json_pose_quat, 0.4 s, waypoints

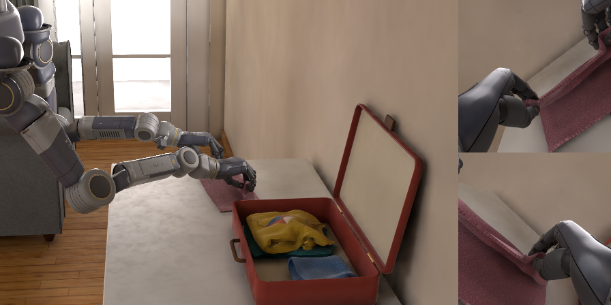R 672 34 45, 48 21 -85, 78 34 52, 0, tips 7 48 121, 18 56 125, 4 62 128, -12 52 122, -27 53 109. L 607 201 50, 52 -2 -85, -85 3 -52, 0, tips 12 -46 121, 18 -56 126, 4 -58 126, -12 -50 121, -28 -52 109. Base. Camera 366 -1838 858, 13 93 -35, 99 -13 2
{"right": {"position": [0.672, 0.034, 0.045], "rotation": [0.148, 0.529, 0.805, 0.226], "gripper": 0.000, "thumb": [0.007, 0.048, 0.121], "index": [0.018, 0.056, 0.125], "middle": [0.004, 0.062, 0.128], "ring": [-0.012, 0.052, 0.122], "little": [-0.027, 0.053, 0.109]}, "left": {"position": [0.607, 0.201, 0.050], "rotation": [0.189, -0.668, 0.693, -0.196], "gripper": 0.000, "thumb": [0.012, -0.046, 0.121], "index": [0.018, -0.056, 0.126], "middle": [0.004, -0.058, 0.126], "ring": [-0.012, -0.050, 0.121], "little": [-0.028, -0.052, 0.109]}, "base": [0.000, 0.000, 0.000]}

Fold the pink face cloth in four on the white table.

{"right": {"position": [0.660, 0.029, 0.033], "rotation": [0.168, 0.524, 0.795, 0.254], "thumb": [0.020, 0.074, 0.106], "index": [0.020, 0.036, 0.116], "middle": [0.005, 0.046, 0.120], "ring": [-0.012, 0.051, 0.122]}, "left": {"position": [0.595, 0.201, 0.033], "rotation": [0.213, -0.666, 0.681, -0.218], "thumb": [0.019, -0.074, 0.106], "index": [0.020, -0.036, 0.116], "middle": [0.005, -0.047, 0.120]}}
